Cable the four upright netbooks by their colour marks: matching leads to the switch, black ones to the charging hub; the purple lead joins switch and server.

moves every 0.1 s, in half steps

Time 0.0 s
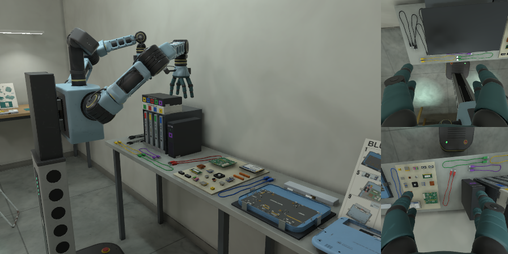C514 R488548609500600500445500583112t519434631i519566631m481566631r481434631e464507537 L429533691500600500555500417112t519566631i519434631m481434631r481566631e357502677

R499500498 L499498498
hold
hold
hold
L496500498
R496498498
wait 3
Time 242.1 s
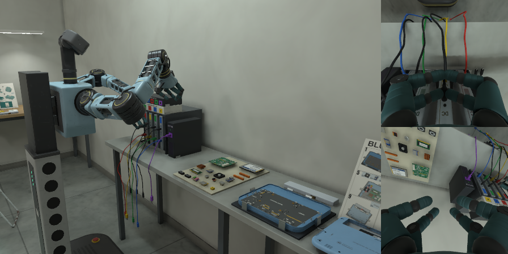C514 R480552595528585545415499553036t519474611i519526611m481518631r481481631e443548510 L426610677515598512440500580000t519505608i519495608m481491608r481509607e356536712

hold
hold
hold
hold
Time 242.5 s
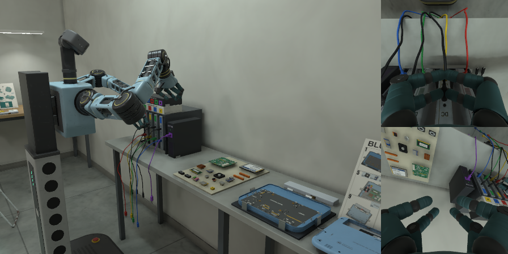C514 R480552595528585545415499553036t519474611i519526611m481518631r481481631e443548510 L427611678516598512439500580000t519505608i519495608m481491608r481509607e357537712

hold
L503500505
L508502509
L511502510
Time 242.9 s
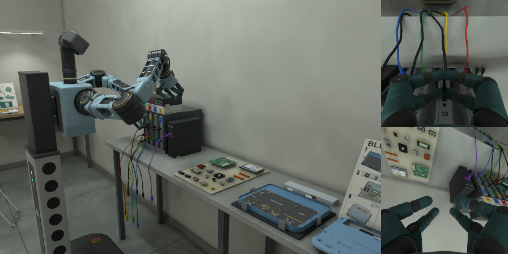C514 R480552595528585545415499553036t519474611i519526611m481518631r481481631e443548510 L428611679516598512439500579000t519505608i519495608m481491608r481509607e357537712

L511500510
L511498510
L509498511
L508494509
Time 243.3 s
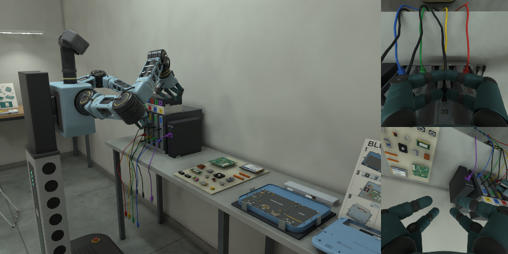C514 R480552595528585545415499553036t519474611i519526611m481518631r481481631e443548510 L430611680516598512439500580000t519505608i519495608m481491608r481509607e358538712

L507492508
L507492508
hold
hold
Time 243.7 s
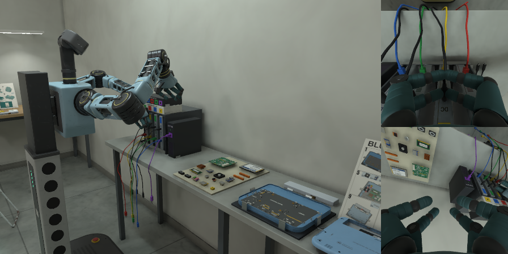C514 R480552595528585545415499553036t519474611i519526611m481518631r481481631e443547510 L430610681516598512439500580000t519505608i519495608m481491608r481509607e358538712

hold
hold
L508496509
L513496511
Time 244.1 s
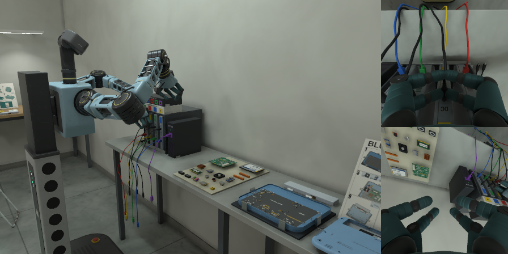C514 R480552595528585545415499553036t519474611i519526611m481518631r481481631e443547510 L431610681516598512440500580000t519505608i519495608m481491608r481509607e358538712

L518494515
L520494518
L521496520e506492494
L519498516e506492494
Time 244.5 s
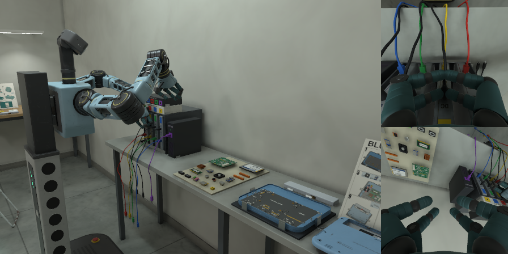C514 R479552595528585545415500553036t519474611i519526611m481518631r481481631e443547510 L432610682516598512440500580000t519505608i519495607m481491608r481509608e359538711

Le505500497
hold
L517500518r500478476
hold
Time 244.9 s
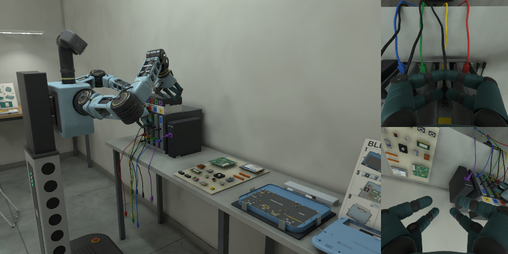C514 R479552594528585545415500553036t519474611i519526611m481518631r481481631e443547510 L432609682516598513439500580000t519505608i519495607m481491608r481509608e359537711

hold
hold
hold
hold
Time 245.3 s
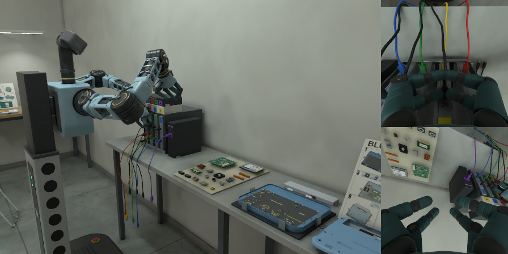C514 R479552594528585545415500553036t519474611i519526611m481518631r481481631e443547510 L432609682516598513439500580000t519505608i519495607m481491608r481509608e359537711

hold
hold
hold
hold
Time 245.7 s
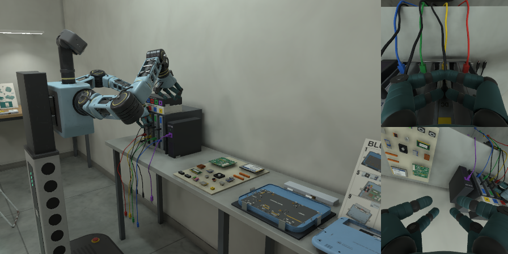C514 R479552594528585545415500553036t519474611i519526611m481518631r481481631e443547510 L432609682516598513439500580000t519505608i519495607m481491608r481509608e359537711

hold
hold
hold
hold
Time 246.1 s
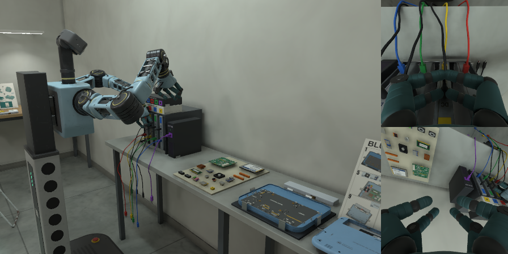C514 R479552594528585545415500553036t519474611i519526611m481518631r481481631e443547510 L432609682516598513439500580000t519505608i519495607m481491608r481509608e359537711

hold
hold
hold
hold
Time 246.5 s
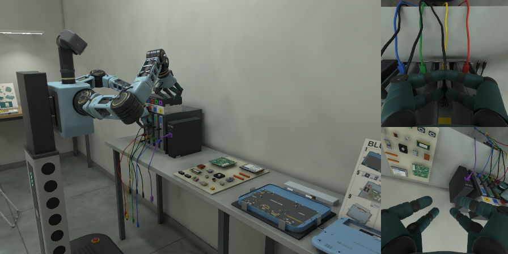C514 R479552594528585545415500553036t519474611i519526611m481518631r481481631e443547510 L432609682516598513439500580000t519505608i519495607m481491608r481509608e359537711

hold
hold
hold
hold
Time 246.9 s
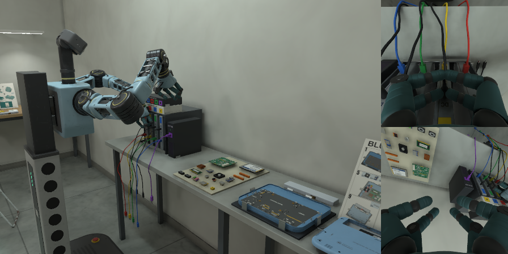C514 R479552594528585545415500553036t519474611i519526611m481518631r481481631e443547510 L432609682516598513439500580000t519505608i519495607m481491608r481509608e359537711

hold
hold
hold
hold
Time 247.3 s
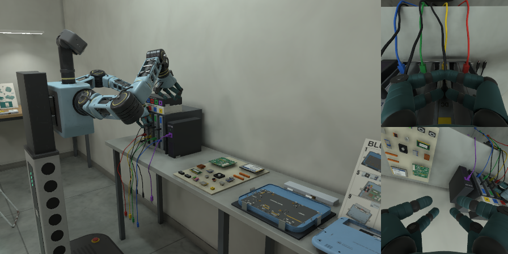C514 R479552594528585545415500553036t519474611i519526611m481518631r481481631e443547510 L432609682516598513439500580000t519505608i519495607m481491608r481509608e359537711

hold
hold
hold
hold
Lt500490492i500516485m500517485r500483486
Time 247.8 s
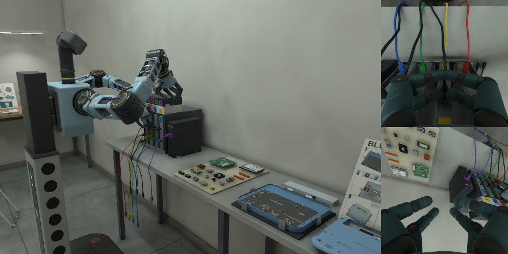C514 R479552594528585545415500553036t519474611i519526611m481518631r481481631e443547510 L432609682516598513439500580000t519505608i519495607m481491608r481509608e359537711

Lt499500500i500499500m500499500r500510502
Lt500499500i500501500m500501500r500517508
Lt500499500i500501500m500499500
Lt500499499r500517506
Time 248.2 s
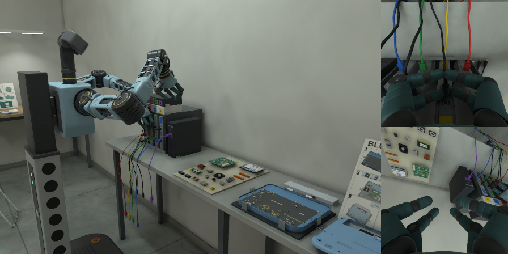C514 R480552595528585545415499553036t519474611i519526611m481518631r481481631e443547510 L434609683516598513439500580000t518506609i519492609m481491607r481522614e359537711

Lm500500501r500509505
Lr500504505
Lr500501505
Lm500501500r500502505
